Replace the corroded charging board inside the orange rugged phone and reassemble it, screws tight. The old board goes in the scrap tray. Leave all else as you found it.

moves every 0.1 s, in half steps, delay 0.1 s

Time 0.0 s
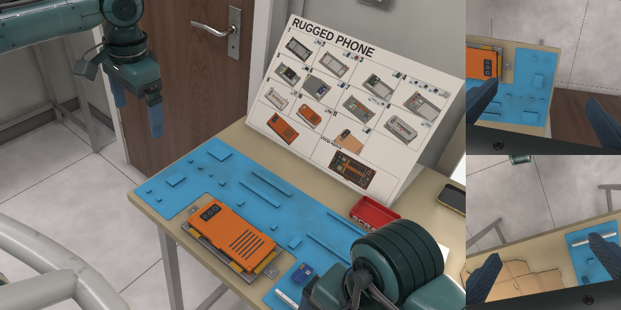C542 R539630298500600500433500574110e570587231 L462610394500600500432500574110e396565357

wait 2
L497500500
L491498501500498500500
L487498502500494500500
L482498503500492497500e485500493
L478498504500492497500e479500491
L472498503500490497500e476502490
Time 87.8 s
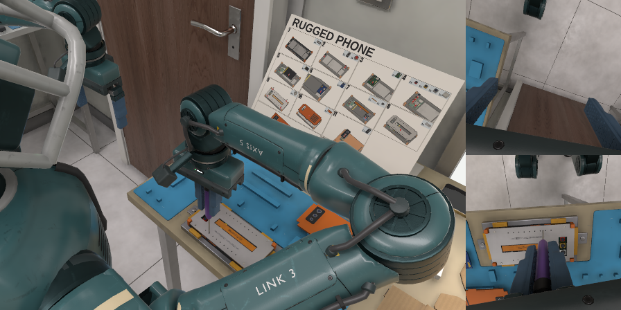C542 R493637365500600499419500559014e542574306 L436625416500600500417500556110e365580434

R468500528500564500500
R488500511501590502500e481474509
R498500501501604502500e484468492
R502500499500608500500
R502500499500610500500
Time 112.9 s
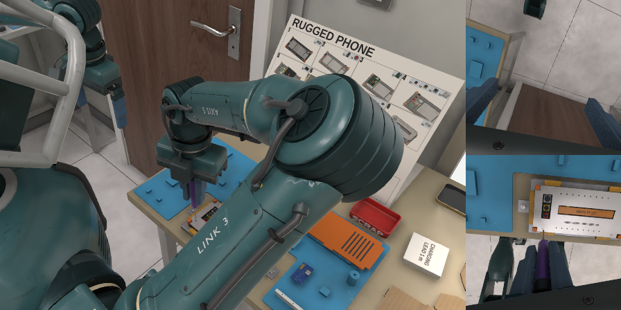C542 R487637369500600500586500449014e522549311 L436625416500600500417500556110e365580434

R500502500500608500500
R498500501500566500500
R500500500500526500500
hold
hold
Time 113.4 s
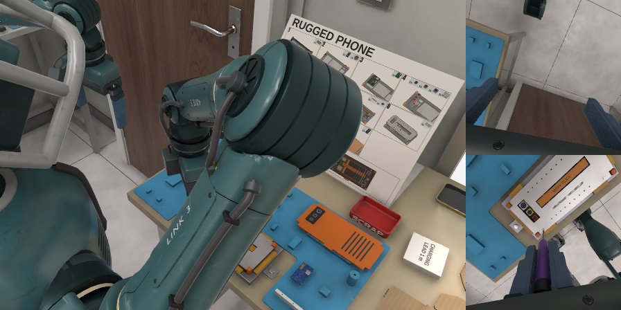C542 R487638369500600500531500405014e512543311 L436625416500600500417500556110e365580434

R500506500500504500500
R498512501500508500500
R498514501
R500510500500494500500
R500506500500454500500
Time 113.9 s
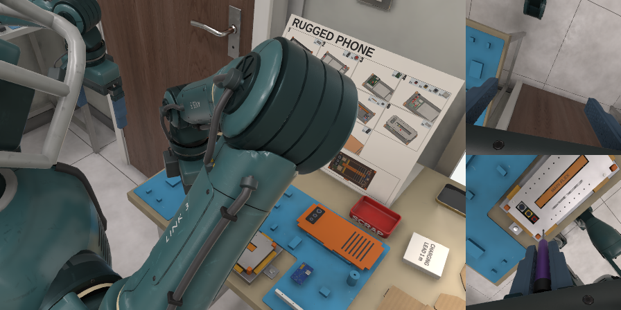C542 R487639369500600500527500404014e512543312 L436625416500600500417500556110e365580434

R502506499500412500500
R502506499498390501500
R502506499498386501500e548538505
R502506499500384500500
R502506499501384502500
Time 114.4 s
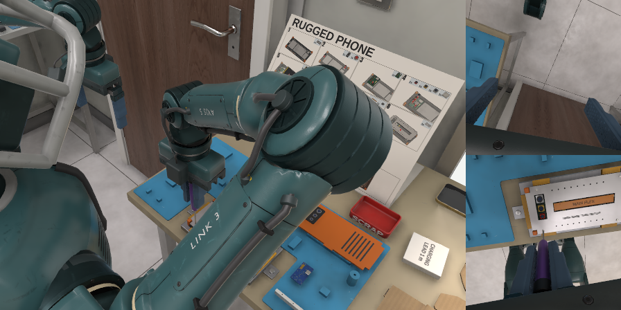C542 R487640369500600499584500446014e521550313 L436625416500600500417500556110e365580434

R502506499498386501500e538540504
R500506500498384501500
R500506500500384500500
R502506499500384500500e529536506
R502506499500384500500
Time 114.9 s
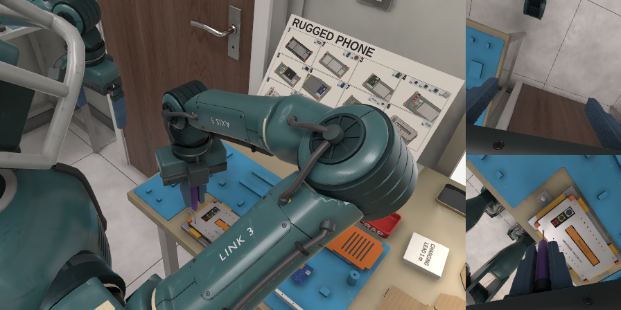C542 R487640369500600500589500545014e531560314 L436625416500600500417500556110e365580434

R502506499498384501500
R500506500498384501500e520536507
R500506500500386500500
R500506500500384500500
R502506499500384500500e515532507
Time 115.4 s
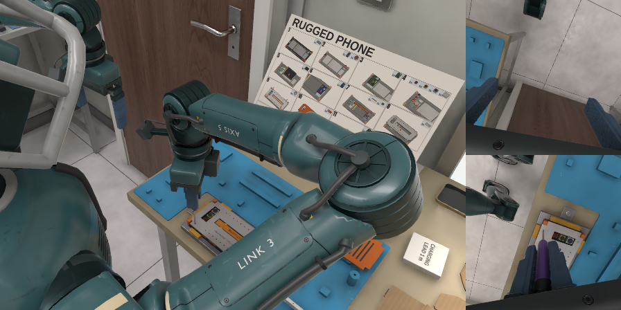C542 R487640369500600500506500600014e536568315 L436625416500600500417500556110e365580434

R502506499500386500500
R502506499500386500500
R502506499499384498500e510528507
R500506500499384498500
R500506500499384498500
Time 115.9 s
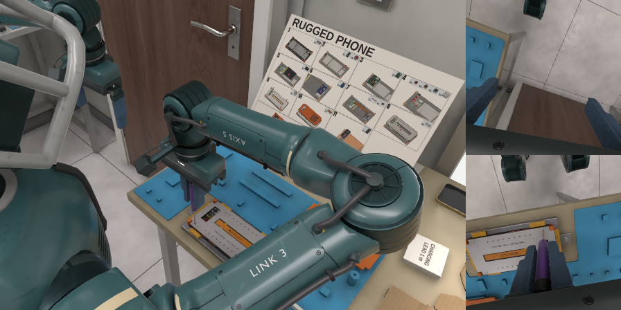C542 R487640369500600500417499556014e540576316 L436625416500600500417500556110e365580434

R502504499498396501500e508524504
R502494499498446501500
R502484499500506500500
R500484500502558499500
R500492500500590500500
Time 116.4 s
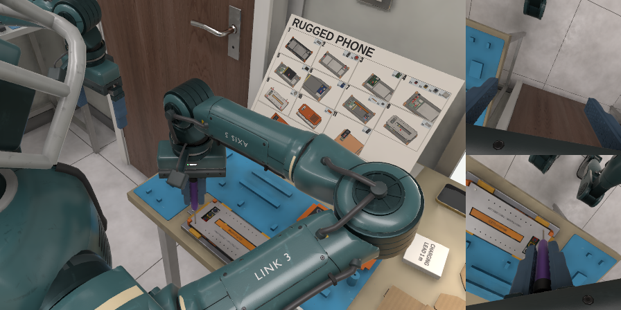C542 R487638369499600500400499499014e541579317 L436625416500600500417500556110e365580434

R500500500500602500500e491472494
R500500500500606500500
R500500500500604500500
R500500500500604500500e487470492
R500500500500604500500
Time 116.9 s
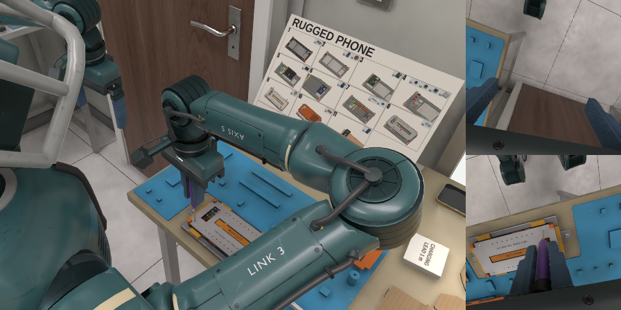C542 R487637369500600500429500571014e539573316 L436625416500600500417500556110e365580434

R500498500500606500500
R500500500501604502500e485472493
R500500500501604502500
R500500500500604500500
R500500500500606500500e478468494
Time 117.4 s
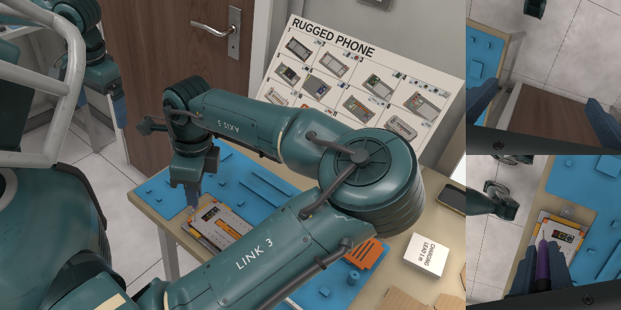C542 R487637369500600500526500597014e535565314 L436625416500600500417500556110e365580434

R500500500500604500500
R499500498500604500500
R499502498500604500500e471464494
R500502500500598500500
R500500500500562500500
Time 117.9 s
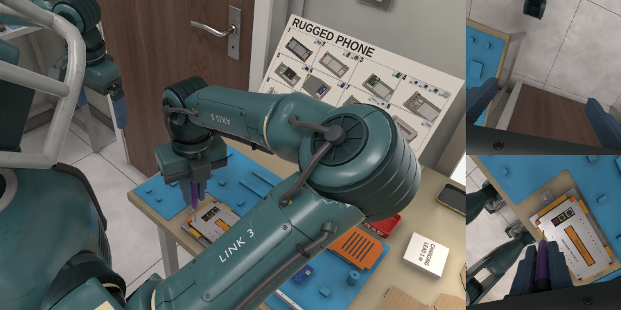C542 R487638369500600500594501534014e529557312 L436625416500600500417500556110e365580434

R500500500500524500500
hold
R500500500
R500500500
R500506500500506500500
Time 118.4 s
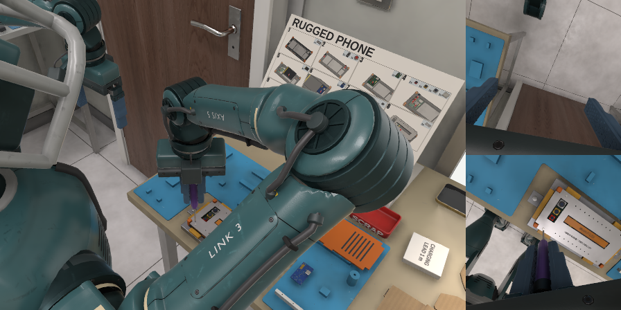C542 R487638369500600500600500506014e526554312 L436625416500600500417500556110e365580434

R500512500500510500500
R500514500500508500500
R500510500500496500500
R500506500500460500500
R500504500500420500500
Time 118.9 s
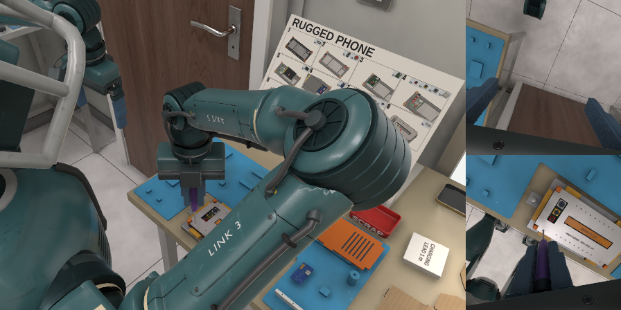C542 R487640369500600500600500506014e526554313 L436625416500600500417500556110e365580434

R500504500500400500500e525532507
R500504500500398500500
R500504500500396500500
R500504500498396501500e522532506
R501504502498398501500
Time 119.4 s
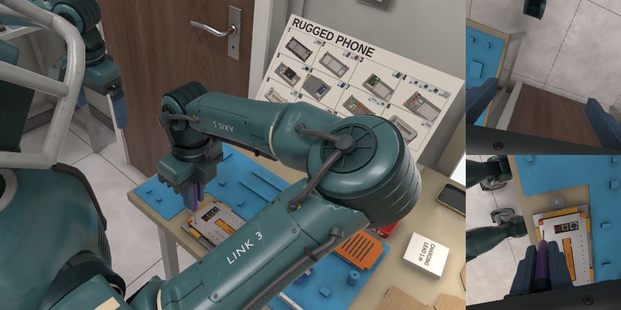C542 R487640369500600500559500581014e532562314 L436625416500600500417500556110e365580434

R500504500500398500500
R500504500500398500500e518530504
R500504500500396500500
R500504500500396500500
R502504499500396500500e514528505
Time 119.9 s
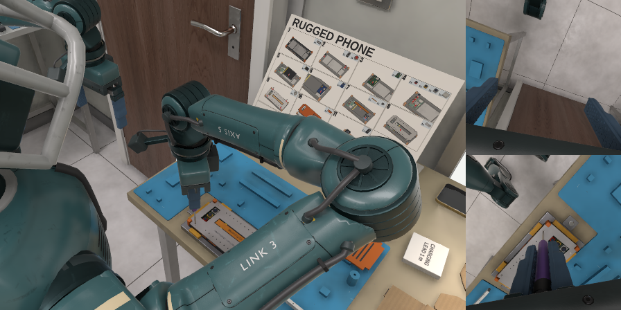C542 R487640369500600500471500596014e537569315 L436625416500600500417500556110e365580434

R503504500500398500500
R500504500500396500500
R500504500500396500500e509526506
R500502500500406500500
R500492500500454500500
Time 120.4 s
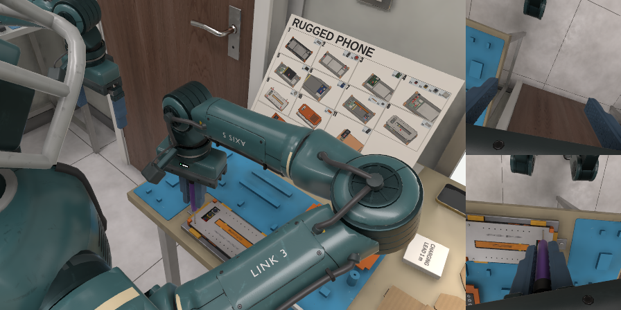C542 R487640369500600500406499535014e540577316 L436625416500600500417500556110e365580434

R502482499498502501500
R500484500500518500500
R500494500
hold
hold
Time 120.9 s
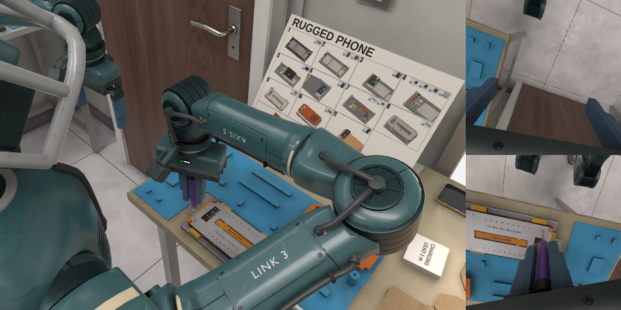C542 R487637369500600500405499530014e540577316 L436625416500600500417500556110e365580434

R515500517500512500500
R529500533500526500500
R538500542498532501500e496498508
R538500542500532500500
R537500540502530499500
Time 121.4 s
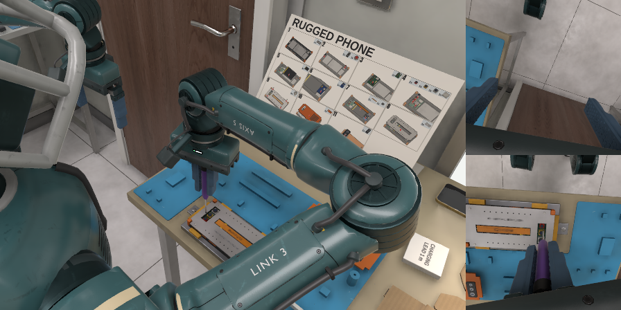C542 R493637376499600499411499546014e540577317 L436625416500600500417500556110e365580434

R534502537499536498500
R522502523500564500500
R507500510500596500500e492480499
R500500500502612499500e488472494
R500500500502612499500
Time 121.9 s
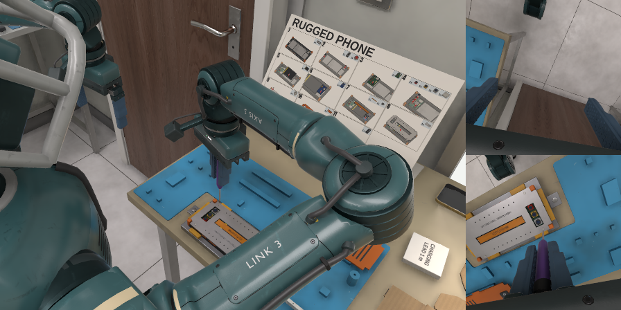C542 R499638382500600499453500588014e538575319 L436625416500600500417500556110e365580434

R500500500500612500500e486472495
R500498500501614502500
R499500498500614500500
R499500498500614500500e483472497
R500500500500614500500
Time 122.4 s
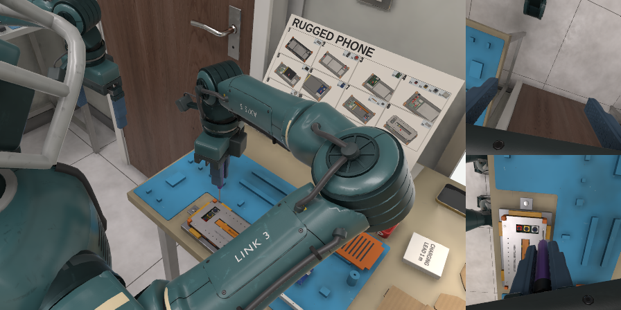C542 R499638382500600500543500590014e535568318 L436625416500600500417500556110e365580434

R500500500500614500500e478466497
R500500500500612500500
R500498500500614500500
R500500500500614500500
R500500500500614500500e469464498
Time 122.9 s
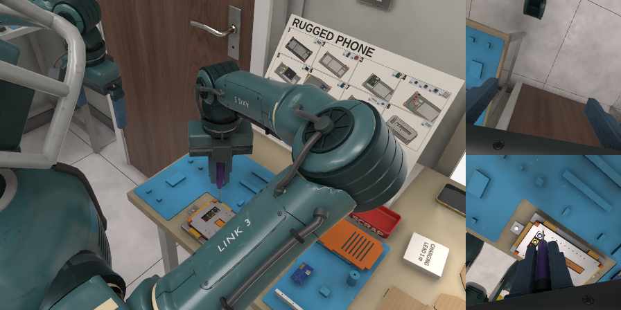C542 R499638382500600499600500498014e529560317 L436625416500600500417500556110e365580434

R500500500500614500500
R500500500500614500500
R500500500500614500500
R500500500500614500500
R499500498500612500500
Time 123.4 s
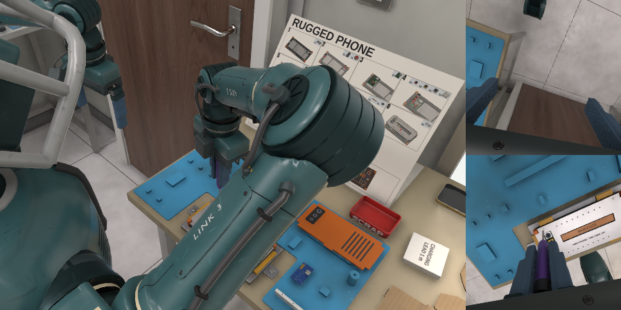C542 R499638382499600500549500413014e521552317 L436625416500600500417500556110e365580434

R499502498500614500500e472482503
R500502500499614498500e491496501
R502502499499608498500e501502502
R500500500500570500500
hold
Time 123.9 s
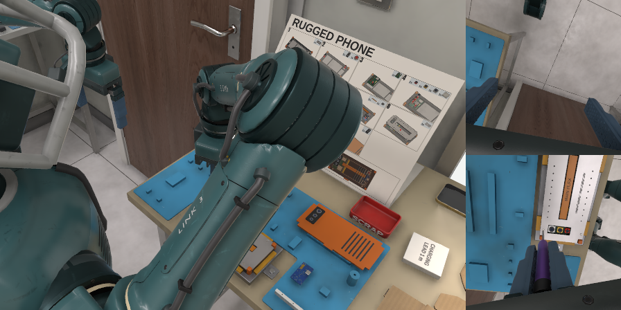C542 R499638382500600499454500411014e515548318 L436625416500600500417500556110e365580434

R500500500500504500500
hold
R500500500500494500500
R500500500500460500500
R500500500500422500500
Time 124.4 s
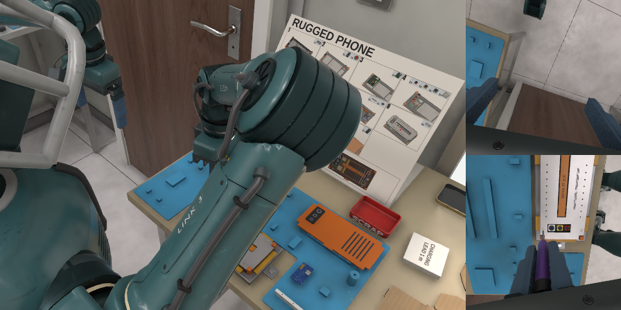C542 R499638382500600500454500411014e515548318 L436625416500600500417500556110e365580434

R500500500500402500500
R500500500500402500500
R500500500500402500500
R500500500500404500500
R500506500500426500500
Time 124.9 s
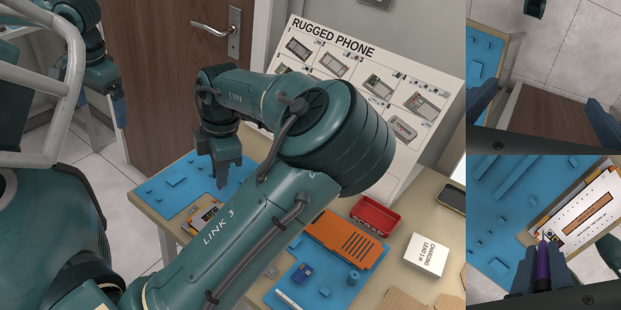C542 R499638382500600500530500405014e524555317 L436625416500600500417500556110e365580434

R500512500500450500500
R500512500500476500500
R500510500500484500500
R500506500500454500500
R500506500500412500500e518524501
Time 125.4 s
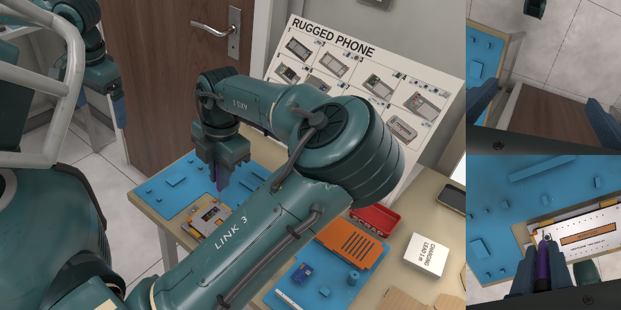C542 R499640382500600500569500428014e528559318 L436625416500600500417500556110e365580434

R500506500498392501500
R500506500498388501500
R500506500500386500500
R500506500500386500500e518528501
R503506500500386500500
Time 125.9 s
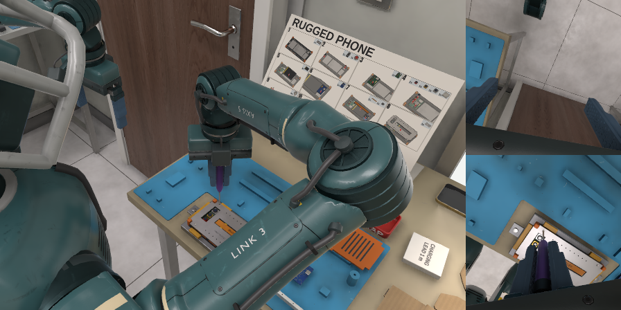C542 R499640382500600500598500518014e534567318 L436625416500600500417500556110e365580434

R503506500498388501500
R500506500498388501500
R500506500500386500500e512526503
R500506500500388500500
R500504500500386500500
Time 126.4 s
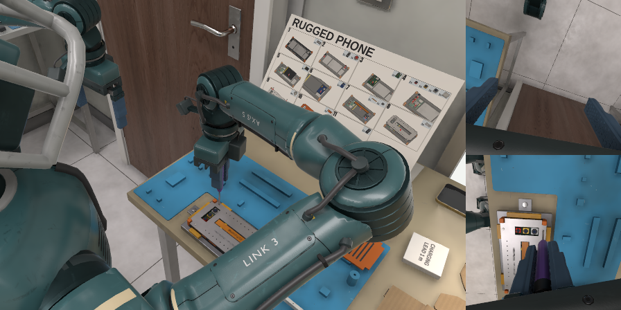C542 R499640382500600500535500594014e538574319 L436625416500600500417500556110e365580434

R500504500500386500500e510524503
R500504500500386500500
R500504500500386500500
R501504502500388500500e507520502
R501504502500388500500
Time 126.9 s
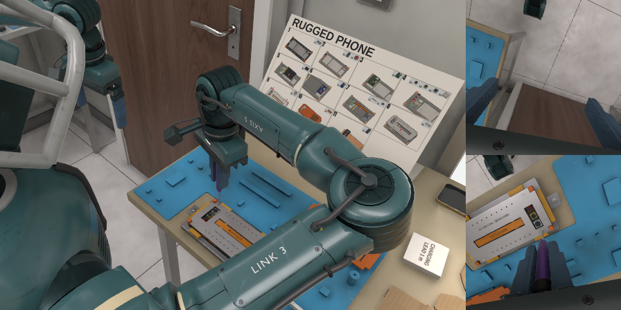C542 R499640382500600500438500578014e540580319 L436625416500600500417500556110e365580434

R500504500500386500500
R500504500500386500500e505520504
R502502499500398500500
R502494499500450500500
R500484500499508498500
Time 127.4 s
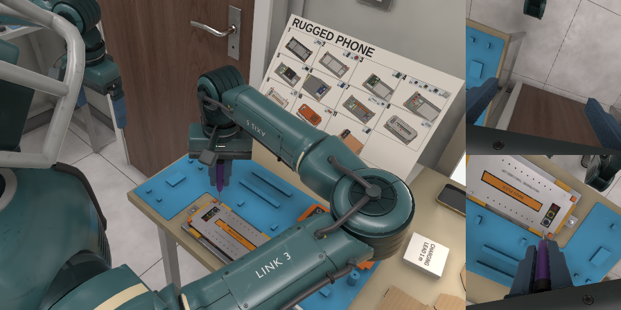C542 R499640382499600500400499494014e542585320 L436625416500600500417500556110e365580434

R498484501499562498500
R498492501500596500500e493476498
R500500500501612502500e494476495
R502500499501614502500
R502500499500612500500
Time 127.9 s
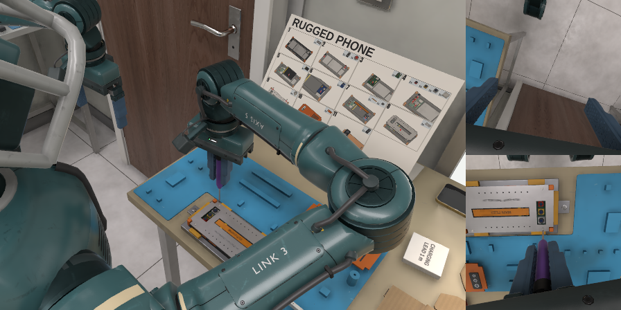C542 R499638382500600500420500560014e540581320 L436625416500600500417500556110e365580434

R500500500500614500500e490474497
R498500501500614500500
R500498500500614500500
R500500500501614502500e489476495
R500500500501614502500
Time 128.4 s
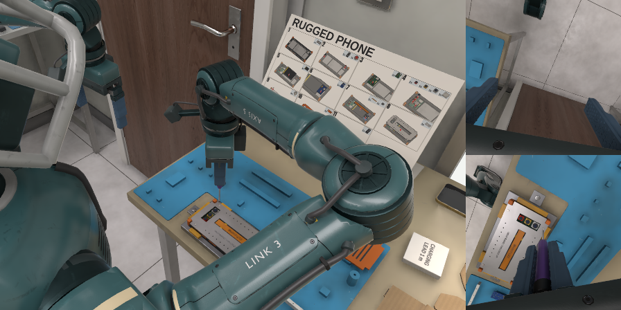C542 R499638382500600499501501600014e538575319 L436625416500600500417500556110e365580434

R499500498500614500500
R500500500500614500500e483470497
R500500500500614500500
R500498500500614500500
R500500500500614500500
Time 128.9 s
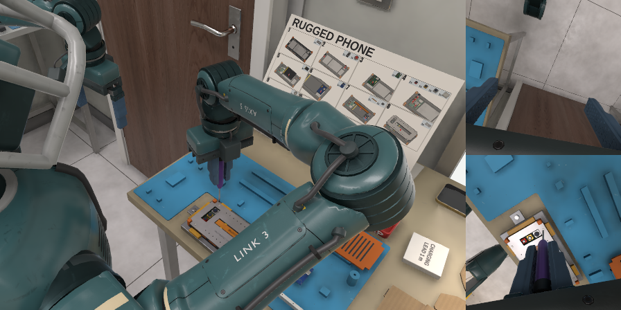C542 R499638382500600500591500541014e535568318 L436625416500600500417500556110e365580434

R500500500500616500500e479468498
R500500500500614500500
R500500500500614500500
R500502500500612500500e472466498
R500500500500614500500
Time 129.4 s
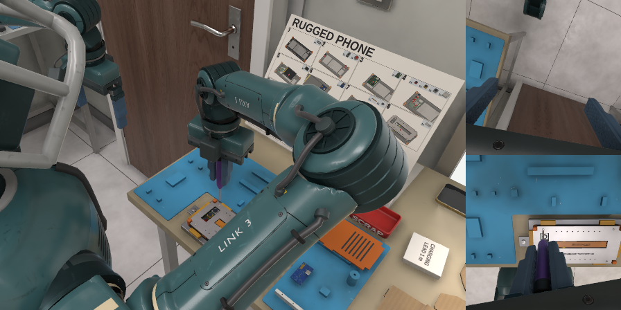C542 R499638382500600500587500450014e529560317 L436625416500600500417500556110e365580434

R499500498500614500500
R500502500500606500500
R500502500500568500500
hold
R500500500500504500500
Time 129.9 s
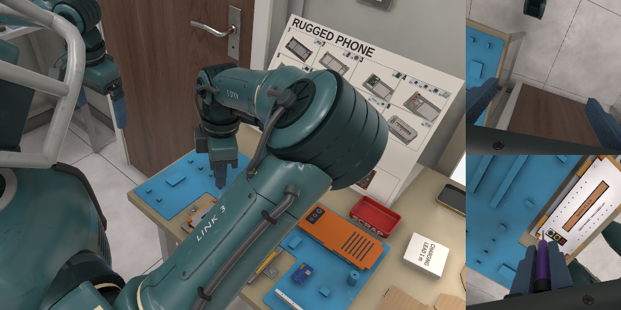C542 R499638382500600500512500401014e522553317 L436625416500600500417500556110e365580434

R500500500
R500500500500502500500
R499506498500514500500
R497512500500524500500
R498512501500520500500
R500508500500500500500
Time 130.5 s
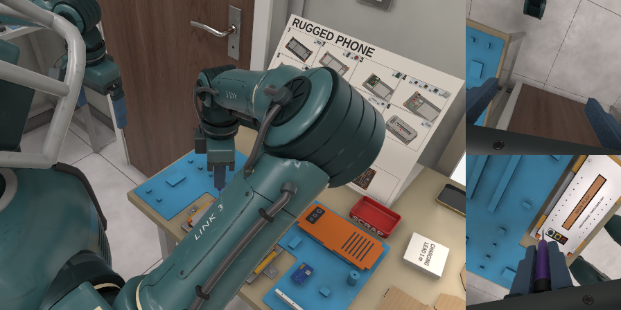C542 R499639382500600500502500400014e521552318 L436625416500600500417500556110e365580434

R500504500500456500500
R500504500500414500500e524524500
R503504500500394500500
R503504500500388500500
R503504500500388500500
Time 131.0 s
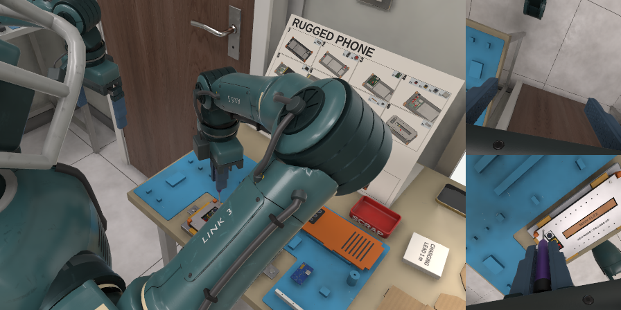C542 R499640382500600500547500412014e525556318 L436625416500600500417500556110e365580434

R500504500500388500500
R500504500500388500500e524530502
R502502499500388500500
R502502499500388500500
R500502500498386501500
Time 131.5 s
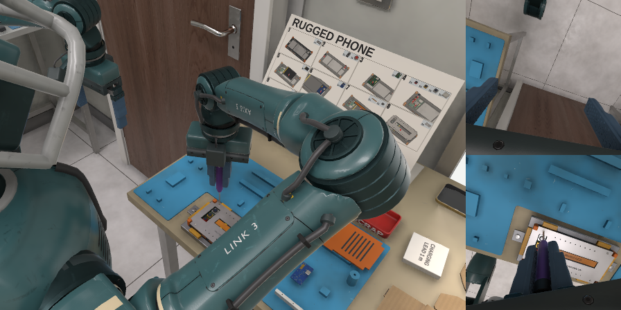C542 R499640382500600500600500493014e532564318 L436625416500600500417500556110e365580434

R501502502498390501500e515528504
R501502502500388500500
R500502500500390500500
R502502499500388500500e514526502
R502502499500390500500
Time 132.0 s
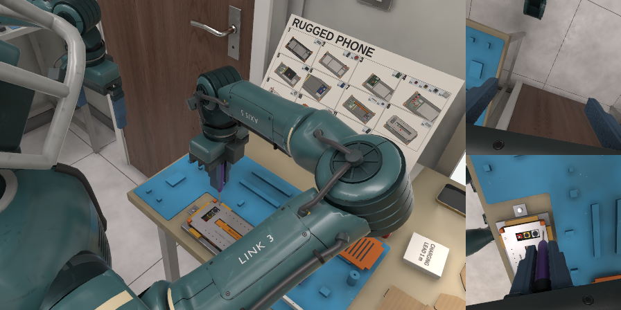C542 R499640382500600500558500582014e537572319 L436625416500600500417500556110e365580434

R500502500500390500500
R500502500500390500500e508522504
R500502500500390500500
R500502500500390500500
R500502500500388500500
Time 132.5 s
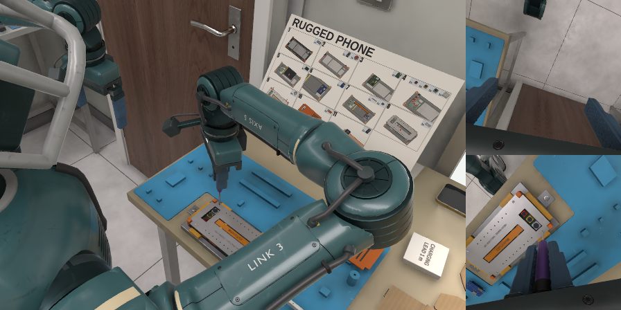C542 R499640382500600500472500596014e539578319 L436625416500600500417500556110e365580434

R500502500500390500500e505518504
R500502500500390500500
R500502500500388500500
R500500500500398500500
R500490500500450500500
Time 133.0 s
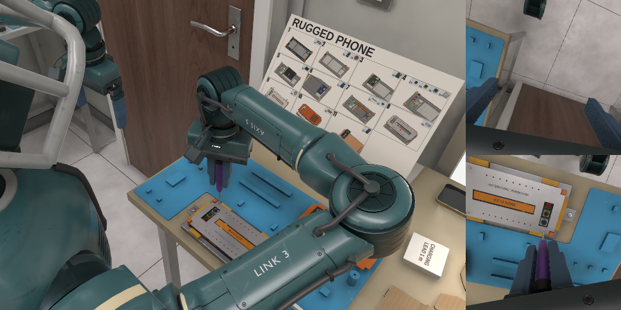C542 R499640382500600500404500526014e541584320 L436625416500600500417500556110e365580434

R500482500500510500500e494482499
R500484500500564500500
R500494500500596500500
R500498500500610500500
R500500500500614500500e490474497
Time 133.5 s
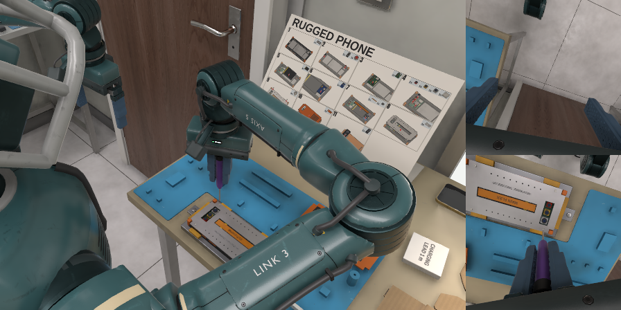C542 R499638382500600500405500532014e541582319 L436625416500600500417500556110e365580434

R500500500500614500500
R500500500501614502500
R500500500501614502500
R500500500500614500500e488472497
R500498500500614500500
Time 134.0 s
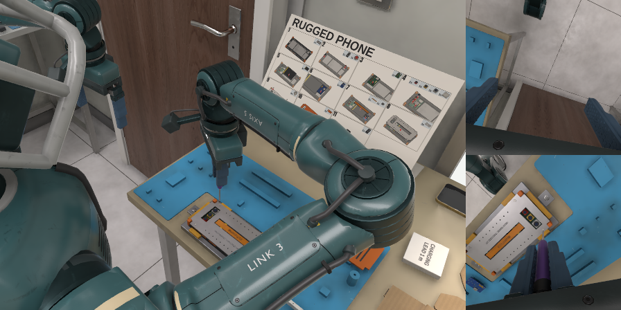C542 R499638382500600500481500598014e539576318 L436625416500600500417500556110e365580434

R500498500500614500500
R500500500500614500500e486472498
R500500500500612500500
R500500500501612502500
R500500500501612502500e482470496
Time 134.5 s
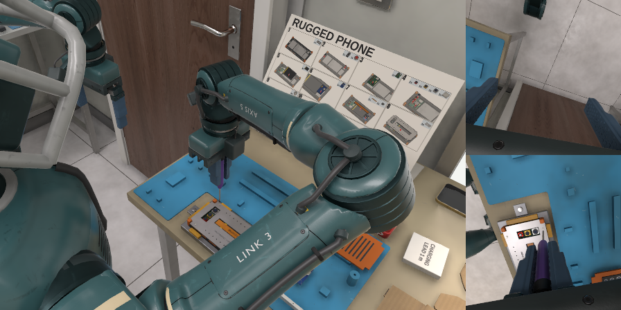C542 R499638382500600500575500566014e535568318 L436625416500600500417500556110e365580434

R500500500500614500500
R498498501499614498500
R500500500500614500500
R500500500500614500500e472466496
R499502498500616500500
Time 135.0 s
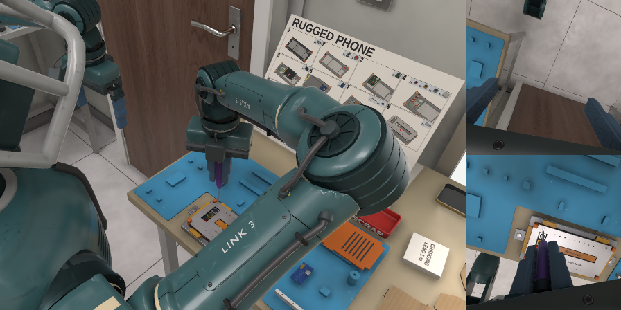C542 R499638382500600500595500469014e530561317 L436625416500600500417500556110e365580434

R500500500500614500500
R500502500500614500500
R500502500500606500500e464466502
R499500498500568500500
R500500500
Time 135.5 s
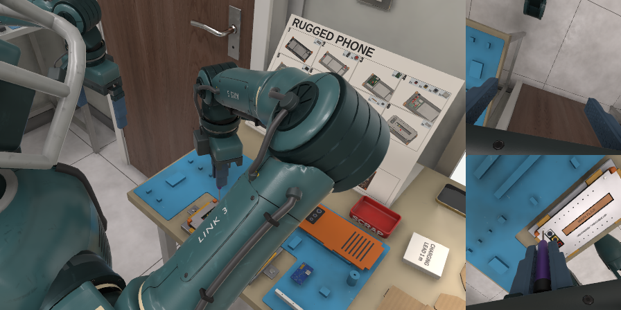C542 R499638382500600500523500403014e521552317 L436625416500600500417500556110e365580434

R500500500
hold
R500500500500502500500
R500506500500514500500
R501512502500524500500
